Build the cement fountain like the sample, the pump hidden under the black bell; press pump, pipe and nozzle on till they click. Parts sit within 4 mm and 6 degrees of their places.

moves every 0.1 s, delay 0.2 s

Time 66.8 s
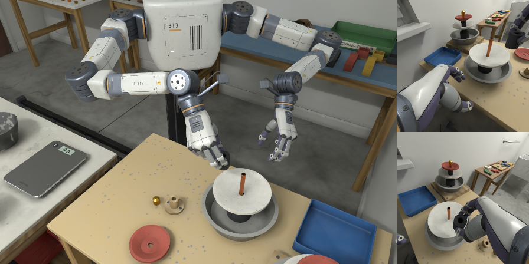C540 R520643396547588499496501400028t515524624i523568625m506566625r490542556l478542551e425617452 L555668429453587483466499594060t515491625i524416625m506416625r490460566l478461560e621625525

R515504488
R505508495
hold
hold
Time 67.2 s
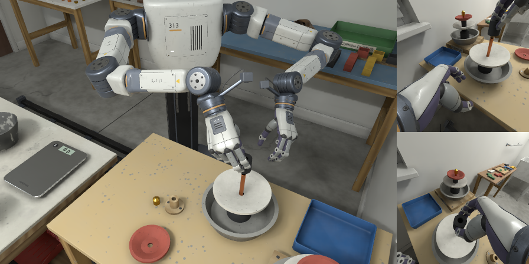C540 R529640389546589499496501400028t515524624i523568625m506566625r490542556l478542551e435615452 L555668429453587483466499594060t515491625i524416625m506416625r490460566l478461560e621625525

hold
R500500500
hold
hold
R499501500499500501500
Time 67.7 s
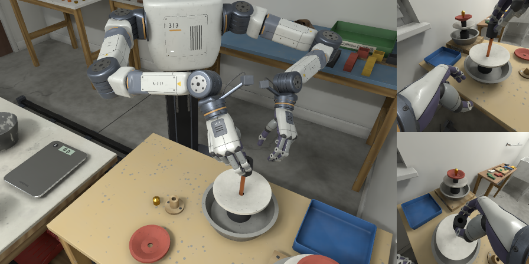C540 R530641388547588498496500400028t515524624i523568625m506566625r490542556l478542551e435616452 L555668429453587483466499594060t515491625i524416625m506416625r490460566l478461560e621625525

R499502500499500503500t500516496r500501500
R499504500499500504500
R500504500
R500505500
R500505500
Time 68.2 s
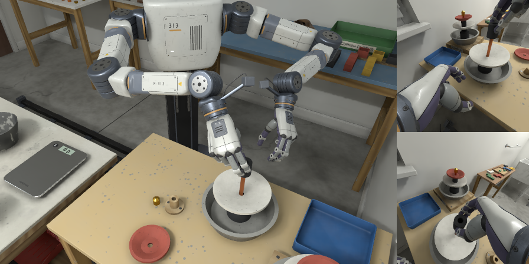C540 R529642388544590497496499400028t514524624i523568625m506566625r490543556l478542551e435615452 L555668429453587483466499594060t515491625i524416625m506416625r490460566l478461560e621625525

R500505500
R500505500
R500504500
hold
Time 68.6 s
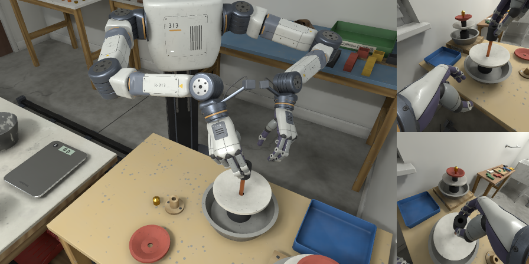C540 R529644388543590497496499400028t514524624i523568625m506566625r490543556l478542551e436616452 L555668429453587483466499594060t515491625i524416625m506416625r490460566l478461560e621625525

hold
hold
R500511500
R500522500
R499533500t502515496m500491497e497515502
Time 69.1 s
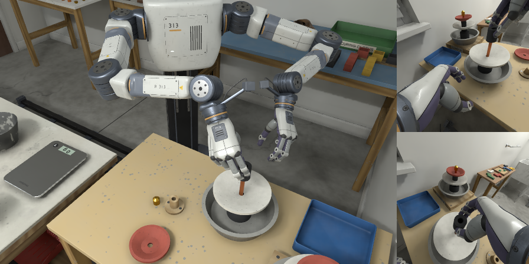C540 R529645388543590497496499400028t514524624i523568625m506566625r490543556l478542551e436617452 L555668429453587483466499594060t515491625i524416625m506416625r490460566l478461560e621625525

R500533500e498514502
R500530500
R500521500
R500515500
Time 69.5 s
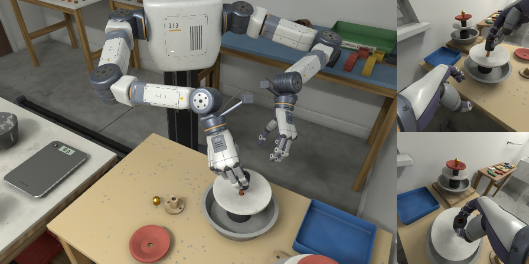C540 R529658388543590497496499400028t514524624i523568625m506566625r490543556l478542551e435623453 L555668429453587483466499594060t515491625i524416625m506416625r490460566l478461560e621625525

R500510500
R500506501
hold
hold
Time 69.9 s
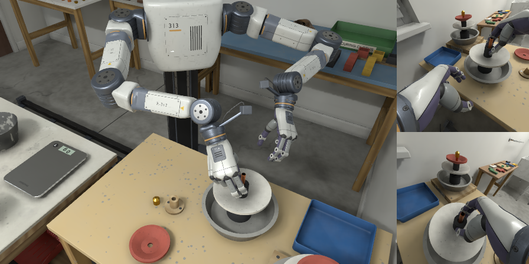C540 R529663388543590497496499400028t514524624i523568625m506566625r490543556l478542551e435626453 L555668429453587483466499594060t515491625i524416625m506416625r490460566l478461560e621625525

hold
Rt502512498i500494499m499494498
R500499499t501504499i500498499m500498499
Rt500499500i500501500m500501500
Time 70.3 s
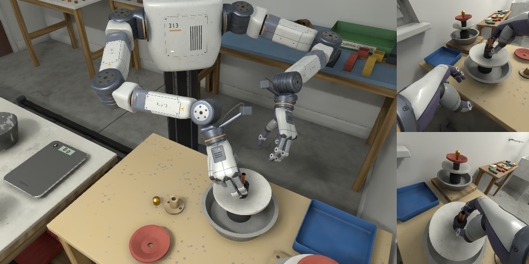C540 R529663389543590497496499400028t514524624i523568625m507566625r490543556l478542551e435626453 L555668429453587483466499594060t515491625i524416625m506416625r490460566l478461560e621625525

R498498500t499497500i499503500m500504500
R490494501t499495500i500505500m500505500
R481491500t500484500i500517500m500519500r500498503l500499504
R472490497500500501500t501481500i500521500m500523500r500497504l500499503
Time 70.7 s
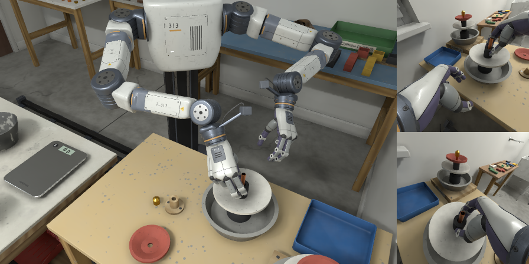C540 R529663388543590497496499400033t514522624i523570625m506569625r490543556l478542551e435626453 L555668429453587483466499594060t515491625i524416625m506416625r490460566l478461560e621625525

R467492494500499503500i500516500m500517499r500498507l501498506e474492500
R461495487501498506500l500500503e475489500
R456499481501497509500m500502500r500500504l500500503e478488500
R454506477501496510500l500500502
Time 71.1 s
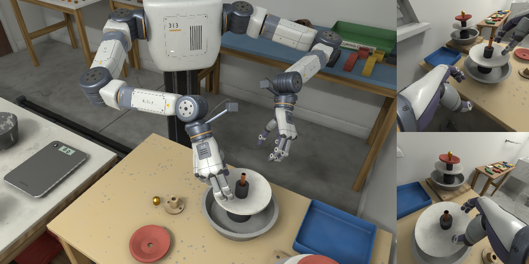C540 R517660387541591497496499400073t515503624i524591625m506591625r490540562l478540556e427624453 L555667429453587483466499594060t515491625i524416625m506416625r490460566l478461560e621625525

R455513477501496510500r500500502
R456520477502496511500
R457524478502497511500l501500501
R460526479501497511500
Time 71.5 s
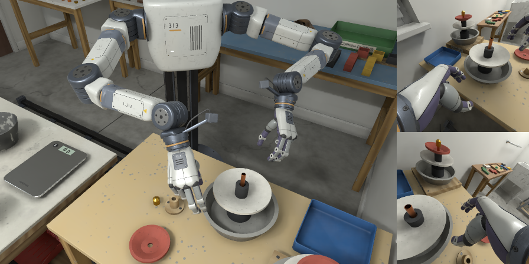C540 R499663379529596501501500400075t515502624i524591625m506592625r490540565l478540558e419621454 L555668429453587483466499594060t515491625i524416625m506416625r490460566l478461560e621625525

R459529480501497511500
R460529480501496510500l500499501e499504501
R462527481501497510500e502502500
R469522484500497508500
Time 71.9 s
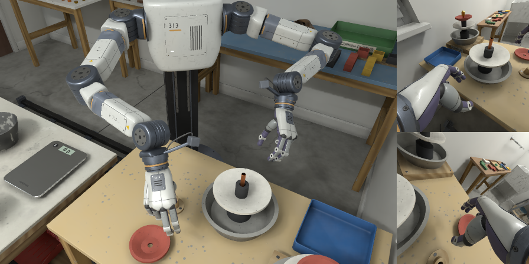C540 R482674371514599504506503400075t515502624i524591625m506592625r490540566l479540559e417623454 L555668429453587483466499594060t515491625i524416625m506416625r490460566l478461560e621625525

R479516489500498506500
R488509494
hold
hold
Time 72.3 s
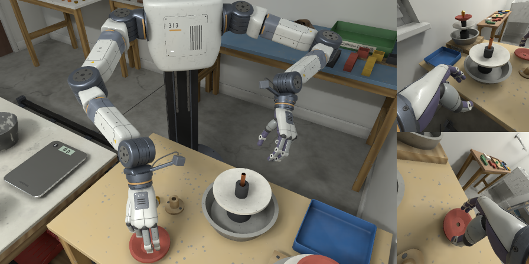C540 R470682365504600505509505401075t515502624i524591625m506592625r490540566l478539560e418624454 L555668429453587483466499594060t515491625i524416625m506416625r490460566l478461560e621625525

hold
Ri500501500
Rt500495500i500507498m500502499r500500501
Rt500483498i499519494m499513497r500502515l501500505
Rt500472491i498530487m499522493r497525542l499507530
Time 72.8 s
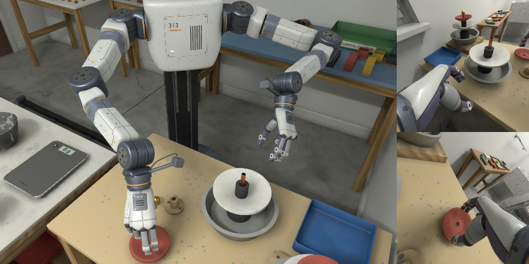C540 R470682365504600505509505401076t515502624i524592625m506592625r490540566l478539560e418625454 L555668429453587483466499594060t515491625i524416625m506416625r490460566l478461560e621625525

Rt498471485i498530484m498530487r496565545l494541545
Rt500479484r498586521l489578523
Rm499516490l490574497
Rt501496495l497546479
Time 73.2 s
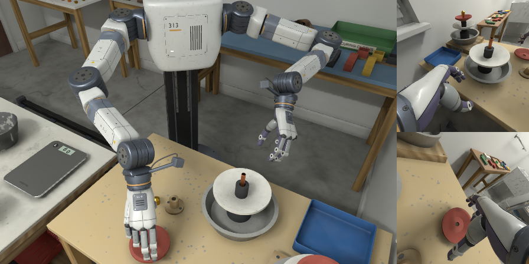C540 R470682365504600505509505401096t514471614i522625611m505619616r486582615l474560602e418625454 L555668429453587483466499594060t515491625i524416625m506416625r490460566l478461560e621625525

Rr501509494l501515487
R500501500l501506493
R500508501500500501500
R501516501
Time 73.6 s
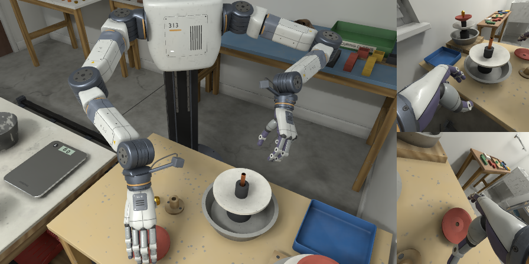C540 R470682365504600505509505401096t515464606i522629607m504630609r488630605l469623586e418625454 L555668429453587483466499594060t515491625i524416625m506416625r490460566l478461560e621625525

R501522502
R501522501
R500521501
R500517501
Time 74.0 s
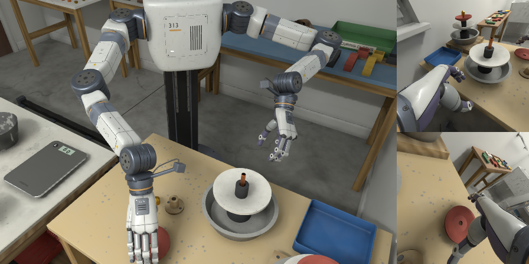C540 R470688365503600505509505401096t515464606i522629607m504630608r488631604l469625584e419627455 L555668429453587483466499594060t515491625i524416625m506416625r490460566l478461560e621625525

R500510501
hold
hold
hold
